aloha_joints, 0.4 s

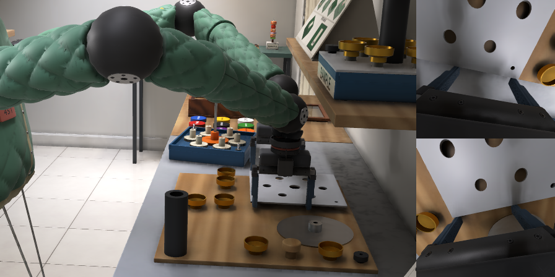R joints 113 31 -124 97 -73 68 146, 816 -128 32, 0 -1 -100, 100 1 0, 110. L joints 108 32 -116 97 103 -73 -30, 814 111 33, 0 2 -100, -100 -1 0, 110. Torso joints 529. Base. Camera 712 -1442 547, -5 96 -27, 100 6 3
[1.886, 0.559, -2.025, 1.694, 1.793, -1.278, -0.521, 1.00, 1.976, 0.545, -2.159, 1.699, -1.267, 1.180, 2.556, 1.00, 0.529, 0.000, 0.000, 0.000]

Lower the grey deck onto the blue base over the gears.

[1.917, 0.573, -2.014, 1.715, 1.820, -1.289, -0.528, 1.00, 2.003, 0.545, -2.141, 1.717, -1.242, 1.203, 2.578, 1.00, 0.530, 0.000, 0.000, 0.000]
